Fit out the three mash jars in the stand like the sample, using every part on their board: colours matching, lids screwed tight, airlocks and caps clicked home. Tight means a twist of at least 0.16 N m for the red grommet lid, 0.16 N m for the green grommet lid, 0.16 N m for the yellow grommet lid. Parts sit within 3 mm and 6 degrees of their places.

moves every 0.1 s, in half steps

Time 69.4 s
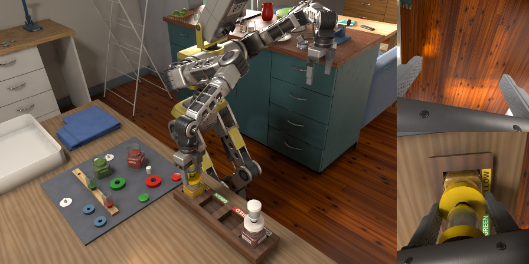C534 R479698473500600500567499574059e522615524 L603643542500600500576500565110e607601613

R497502501499528502500
R497502501499526502500e500500500
R498502499500526500504
R500502500500518500500
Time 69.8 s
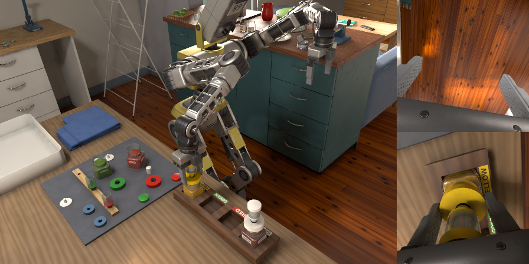C534 R478698473500600500577500563060e522615524 L603643542500600500576500565110e607600613

hold
R498500499500504500500
hold
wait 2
R500504500500502500513
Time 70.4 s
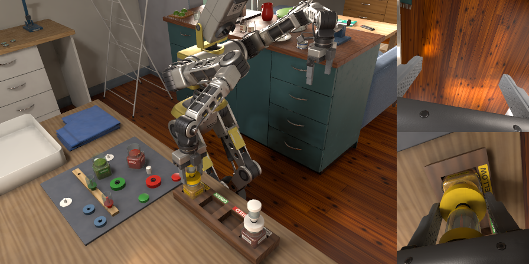C534 R478698473500600500579500561059e522616524 L603643542500600500576500565110e607601613

hold
R500502500
hold
R500488500
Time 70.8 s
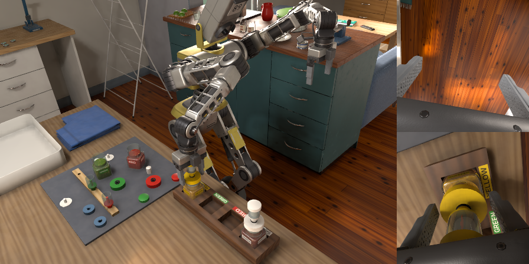C534 R478698473500600500580500560072e522616524 L603643542500600500576500565110e607600613

R500470500
R500442500
R500412500
R496406498
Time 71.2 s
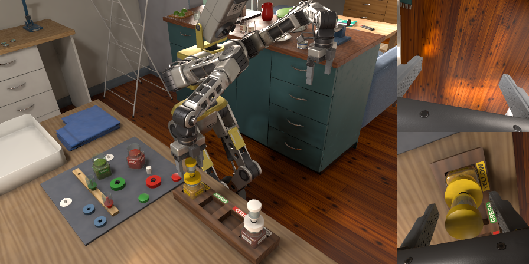C534 R478686473500600500580500560072e522611527 L603643542500600500576500565110e607600613

R485428500
R457456494500498500500e471470487
R419478490500496500500e452470461
R392490487500490500495e436476443
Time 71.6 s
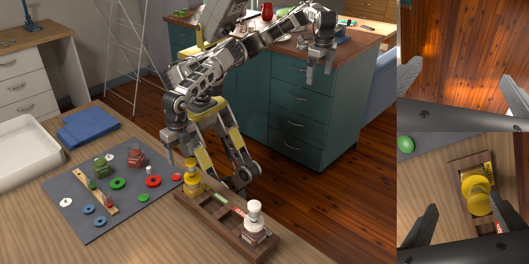C534 R468675472500600500579500561072e515604525 L603643542500600500576500565110e607601613

R381494487500484500500e425478438
R379496488500478500496e417482441
R379498488500474500500e408484446
R377500487499470502495e403488453
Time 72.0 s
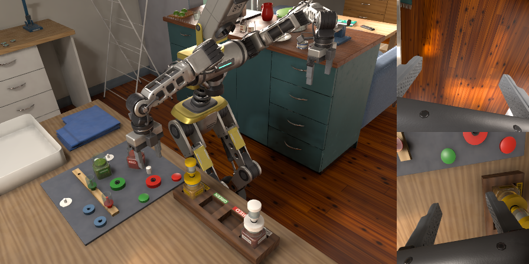C534 R445674470501600500570499571063e497600512 L603643542500600500576500565110e607601613

R377500487499468502500e399492457
R379502488499468502500e395498465
R379502488499468502500
R379506486500468500500
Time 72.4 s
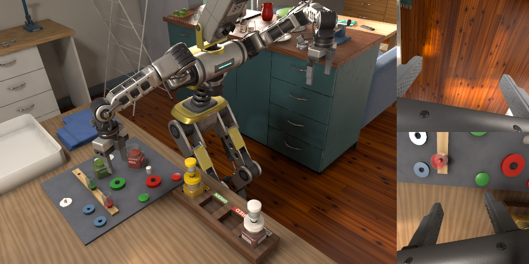C534 R418674467500600500551500586058e474599504 L603643542500600500576500565110e607601613

R379516486500466500500
R387532487499466502497
R398550488499468502500
R419570490497470501500
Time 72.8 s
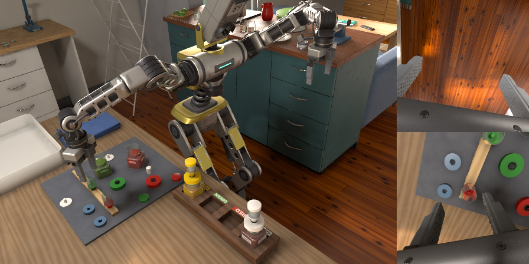C534 R393679464500600501527499596055e450607500 L603643542500600500576500565110e607601613

R444588493497472501500
R472600494499472502500
R491610496499470502500e466546494
R499600497497472501500
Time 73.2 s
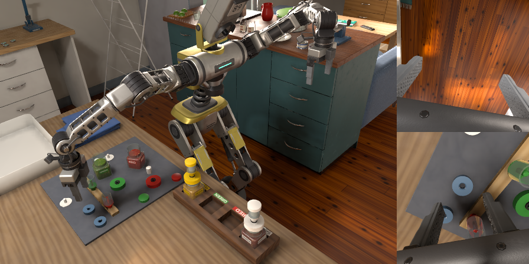C534 R382703463500600501502499600055e438619498 L603643542500600500576500565110e607601613

R501572498498480499500
R501540498500490500500
hold
R501502498
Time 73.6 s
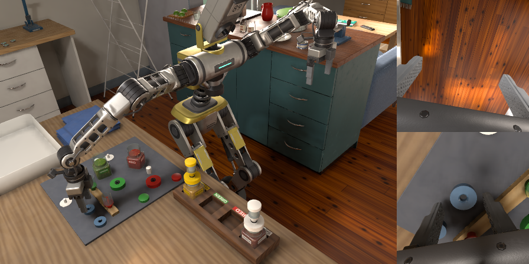C534 R382713463500600501493499600055e435624498 L603643542500600500576500565110e607601613

hold
R500500500
R502506501
R504520502
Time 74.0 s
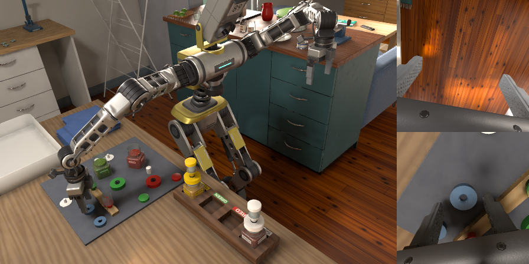C534 R382714463500600500493500600055e435624498 L603643542500600500576500565110e607601613

R504528502
R502528501
R500522500
R498514499
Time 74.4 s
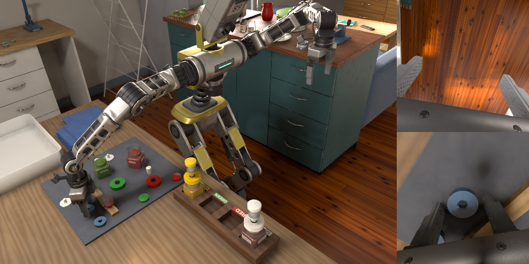C534 R383720463500600500493500600055e434627498 L603643542500600500576500565110e607601613

R500508500499498502479
hold
hold
hold
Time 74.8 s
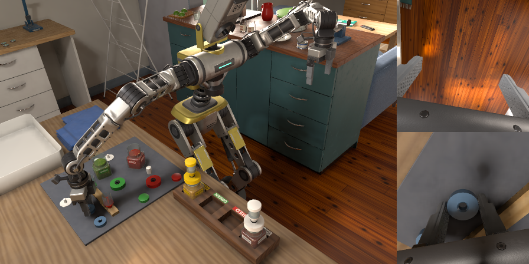C534 R383720463499600500492500600041e434627497 L603643542500600500576500565110e607601613

R498490499500500500492
R496470500
R478454510500496500500
R447448525501486498500
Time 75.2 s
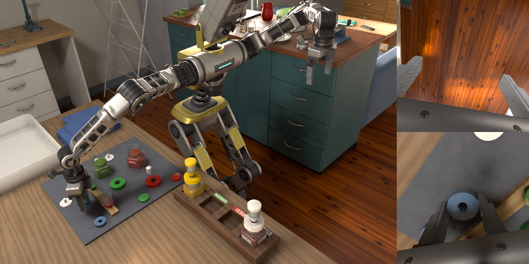C534 R379713465499600500489500599040e434624498 L603643542500600500576500565110e607601613

R418460538501478498500
R401482546500474500500
R409502543500476500500
R433512532500482500500
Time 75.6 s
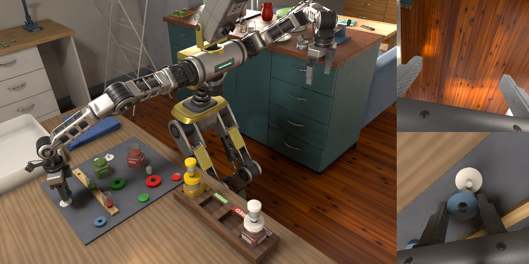C534 R360710474501600500472500596040e421629505 L603643542500600500576500565110e607601613

R462512516499490502500
R486506507499496502500
R497500501
hold
hold
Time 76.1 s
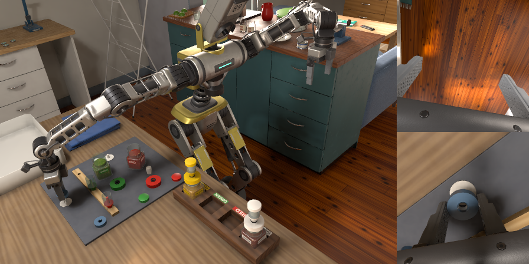C534 R357711475500600500469500595040e417632507 L603643542500600500576500565110e607601613

R500516500
R501530498
R500534500
R500528500
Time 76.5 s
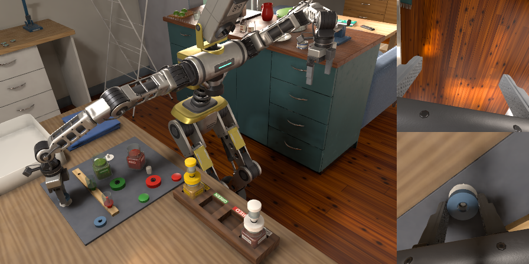C534 R357716475500600500469500595040e416635508 L603643542500600500576500565110e607601613

R500520500
R500512500
R500506500
R500502500500500500510
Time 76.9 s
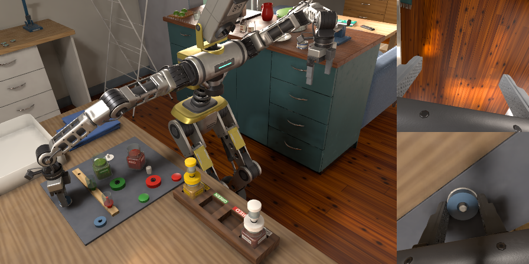C534 R357719475500600500469500595040e415637509 L603643542500600500576500565110e607601613

R500500500500500500507
R500498500
R500492500
R501484498
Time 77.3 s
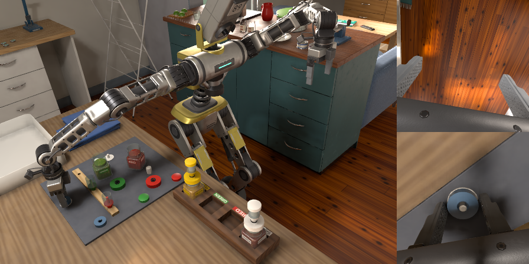C534 R357719475500600500469500595047e415636509 L603643542500600500576500565110e607601613

R501488498
R500496500500500500460
R500500500500500500460
R500500500500500500488
